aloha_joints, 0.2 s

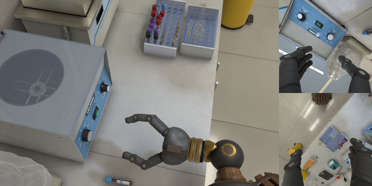R joints 114 -23 4 10 -116 -65, 651 36 452, 0 0 -100, 0 100 0, 126, tips 0 -75 145, 23 74 147, 0 74 147, -23 74 147. L joints -31 59 132 144 78 -148, 462 524 147, 73 67 -13, -64 59 -48, 73, tips 0 46 145, 23 -44 146, 0 -45 147, -23 -44 147. Torso joints 790. Camera 223 644 809, 44 -27 -86, -54 -84 -1
[-0.538, 1.027, 2.307, 2.520, 1.354, -2.576, 0.58, 0.000, 0.046, 0.145, 0.023, -0.044, 0.146, 0.000, -0.045, 0.147, -0.023, -0.044, 0.147, 1.991, -0.400, 0.063, 0.177, -2.019, -1.126, 1.00, 0.000, -0.075, 0.145, 0.023, 0.074, 0.147, 0.000, 0.074, 0.147, -0.023, 0.074, 0.147, 0.790]

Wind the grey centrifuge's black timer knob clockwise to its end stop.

done
